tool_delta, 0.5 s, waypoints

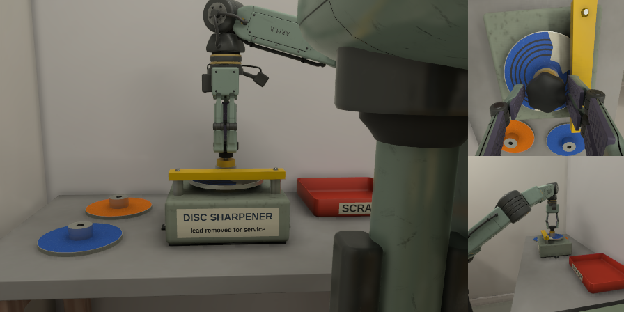R -17 120 839, 0 100 0, -2 0 -100, 56. Camera 304, 0 18 98, 100 0 0

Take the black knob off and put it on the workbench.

R500500500500500500482
